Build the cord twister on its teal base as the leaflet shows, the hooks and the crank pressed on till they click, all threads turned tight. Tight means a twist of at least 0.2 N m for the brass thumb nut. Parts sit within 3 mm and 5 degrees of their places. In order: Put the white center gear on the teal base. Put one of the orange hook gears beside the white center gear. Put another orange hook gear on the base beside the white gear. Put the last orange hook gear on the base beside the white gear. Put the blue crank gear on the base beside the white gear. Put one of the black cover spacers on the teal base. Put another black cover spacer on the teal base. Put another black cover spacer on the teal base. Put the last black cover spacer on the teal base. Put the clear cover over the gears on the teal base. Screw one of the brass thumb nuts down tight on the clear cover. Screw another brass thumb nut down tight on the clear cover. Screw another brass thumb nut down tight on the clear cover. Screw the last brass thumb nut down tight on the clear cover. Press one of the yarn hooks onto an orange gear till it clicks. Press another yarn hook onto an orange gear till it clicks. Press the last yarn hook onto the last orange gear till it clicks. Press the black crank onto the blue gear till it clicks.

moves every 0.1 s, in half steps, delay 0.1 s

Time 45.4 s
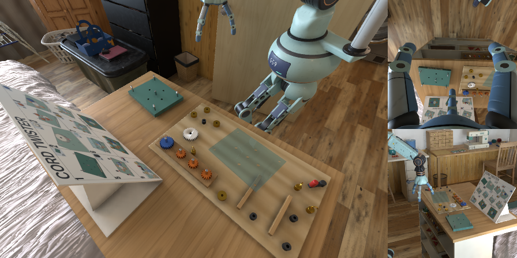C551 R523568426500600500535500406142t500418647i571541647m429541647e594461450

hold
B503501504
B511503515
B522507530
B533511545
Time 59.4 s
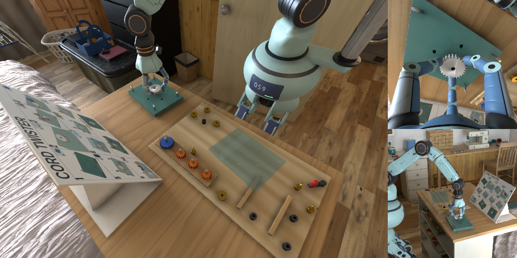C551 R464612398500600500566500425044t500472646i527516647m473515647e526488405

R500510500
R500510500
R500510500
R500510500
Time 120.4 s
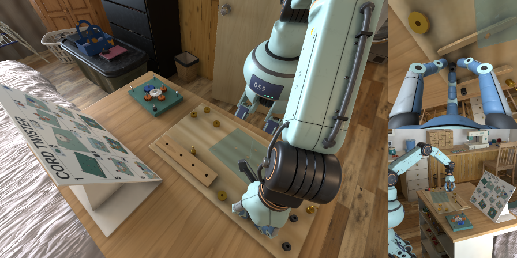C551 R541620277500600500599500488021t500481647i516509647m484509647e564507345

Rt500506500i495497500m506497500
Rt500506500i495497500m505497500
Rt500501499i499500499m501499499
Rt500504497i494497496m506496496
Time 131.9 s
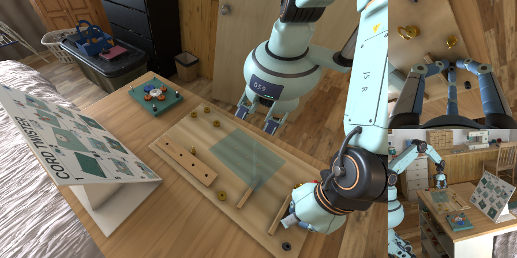C551 R567620276500600500485500401016t500485646i515509646m486508646e577503343

Rt500504500i496498500m504498500
Rt500499500i496498500m500499500
Rt500501499i499499499m502499499
Rt500505498i495497497m507496497
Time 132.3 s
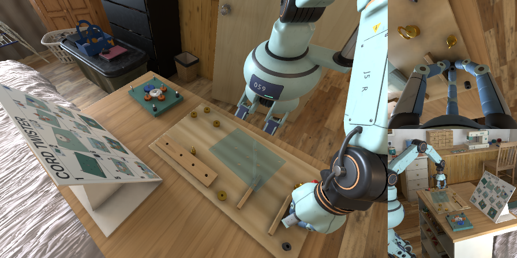C551 R567620275500600500485500401013t500485647i512507647m487507647e577503343

Rt500510496i490494494m512493494
Rt500512495i488493493m514492492
Ri488493493
R501496498t500510495
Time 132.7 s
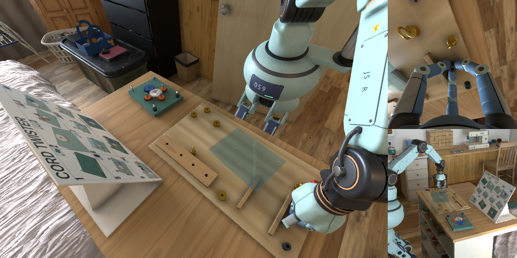C551 R567620276500600500485500401010t500488646i512507646m489507646e577503343

R501484498
R500464500
R498444504
R483434516
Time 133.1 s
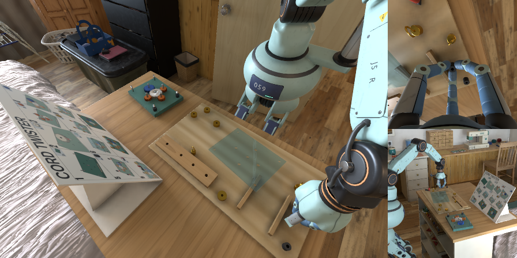C551 R567612276500600500485500401010t500488646i512507646m489507646e577498346

R461434539
R439448564502500501500
R422468580
R414486588
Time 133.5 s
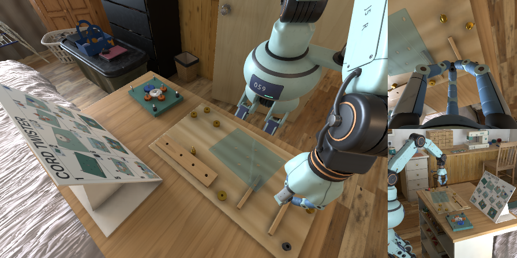C551 R554601288500600499485499401010t500488646i512507646m489507646e572486356

R411496589i488494493m512491492
R413500589
R412500591
R413500589502498501500
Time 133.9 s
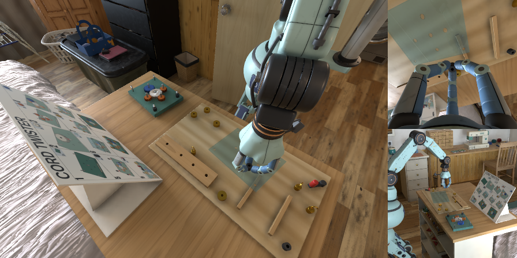C551 R537601305500600499485500401010t500487646i511507645m489507646e566481364

R411500590
R412500591
R412500591
R412500591
